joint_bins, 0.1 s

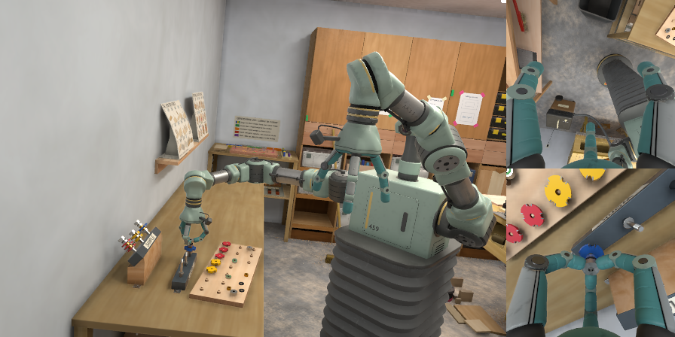R joints 76 81 -82 79 -122 101 173, 407 -616 87, 0 0 -100, 90 -44 0, 17, tips 0 -16 131, 14 9 131, -14 8 131. L joints 132 0 -128 25 -104 152 -132, 562 112 504, 0 0 -100, 0 -100 0, 142, tips 0 82 147, 71 -41 147, -71 -41 147. Torso joints 410. Base. Camera 1254 514 711, -69 -69 -22, -72 69 10

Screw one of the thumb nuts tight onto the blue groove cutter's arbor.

109 127 153 129 120 134 128 4 128 128 128 128 128 128 128 128 128 128 127 125 125 127 131 124 255 128 128 128 128 128 128 128 128 128 127 128 128 128
